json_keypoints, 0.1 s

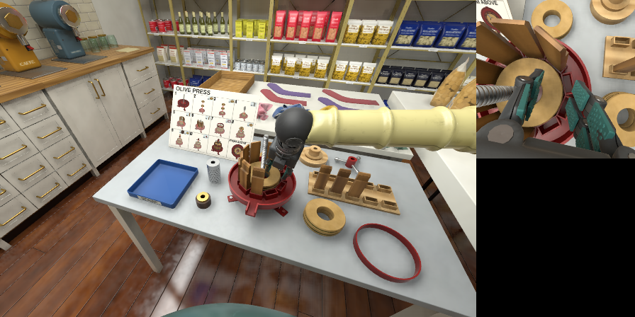R 626 -29 915, 41 4 -91, -28 -95 -17, 46. Head 11 40. Camera 134 15 1353, 75 14 -64, 19 -98 0
{"arm": {"points": [576.7, -33.5, 1024.6, 635.3, 2.9, 921.0, 617.0, -59.9, 909.9]}, "head": [0.186, 0.698]}

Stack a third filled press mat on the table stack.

{"arm": {"points": [577.9, -31.3, 1022.7, 636.6, 5.7, 919.3, 618.7, -57.1, 907.9]}, "head": [0.189, 0.696]}
